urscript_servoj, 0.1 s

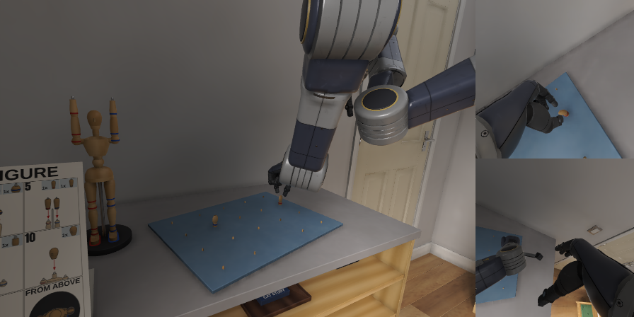R joints -61 67 51 103 -55 -97 -20, 507 -65 369, 0 0 -100, 100 0 0, 96, tips 15 -12 123, 21 106 124, 4 106 125, -13 107 122, -28 104 102. L joints -17 39 -15 51 -23 -70 63, 619 63 64, 0 0 -100, -88 -48 0, 11, tips 15 -29 125, 15 -65 126, 7 -44 74, -10 -40 66, -22 -39 59. Torso joints 734. Base. Camera -250 414 394, 95 -20 -22, -19 -98 4
servoj([-1.0619, 1.1707, 0.8828, 1.7899, -0.9605, -1.6852, -0.3406]) # right
rq_move(0) # right
set_thumb([0.015, -0.012, 0.123]) # right
set_index([0.021, 0.106, 0.124]) # right
set_middle([0.004, 0.106, 0.125]) # right
set_ring([-0.013, 0.107, 0.122]) # right
set_little([-0.028, 0.104, 0.102]) # right
servoj([-0.2918, 0.6739, -0.2552, 0.8971, -0.4082, -1.2203, 1.0949]) # left
rq_move(227) # left
set_thumb([0.015, -0.029, 0.125]) # left
set_index([0.015, -0.065, 0.126]) # left
set_middle([0.007, -0.044, 0.074]) # left
set_ring([-0.010, -0.040, 0.066]) # left
set_little([-0.022, -0.039, 0.059]) # left
set_torso([0.734])
set_base([0.000, 0.000, 0.0000])

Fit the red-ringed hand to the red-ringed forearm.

servoj([-0.2964, 0.6726, -0.2580, 0.8422, -0.4182, -1.1710, 1.1267]) # left
rq_move(226) # left
set_little([-0.021, -0.039, 0.058]) # left
